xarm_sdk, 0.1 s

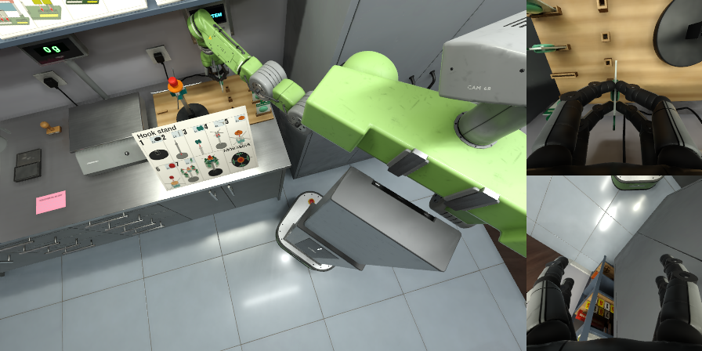R 579 -210 142, 0 0 -100, 0 100 0, 126, tips 18 -74 147, 18 74 147, -18 74 147, -18 -74 147. L 163 775 160, 4 -2 -100, -71 70 -5, 0, tips 18 8 143, 18 -6 144, -18 -6 147, -18 8 146. Base. Camera -322 165 1032, 24 20 -95, 58 -81 -2
right.set_servo_cartesian([578.7, -210.2, 142.4, -180.0, -0.1, 180.0])
right.set_gripper_position(850)
right.move_thumb(18.4, -73.8, 146.7)
right.move_index(18.4, 73.6, 146.7)
right.move_middle(-18.4, 73.6, 146.7)
right.move_ring(-18.4, -73.6, 146.7)
left.set_servo_cartesian([163.2, 774.6, 160.2, -177.4, 0.8, -134.5])
left.set_gripper_position(0)
left.move_thumb(18.5, 8.4, 143.5)
left.move_index(18.4, -6.4, 143.9)
left.move_middle(-18.4, -6.0, 146.5)
left.move_ring(-18.4, 8.4, 146.3)
base.move(0.0, 0.0, 0.0)

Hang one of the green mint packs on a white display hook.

right.set_servo_cartesian([578.7, -210.4, 142.4, -180.0, -0.1, 180.0])
left.set_servo_cartesian([150.5, 792.5, 162.4, -182.9, 1.3, -121.1])
left.move_thumb(18.5, -13.1, 131.4)
left.move_index(18.4, 22.6, 123.9)
left.move_middle(-18.4, 29.5, 121.5)
left.move_ring(-18.4, -27.2, 122.3)
base.move(0.1, 0.0, 0.0)
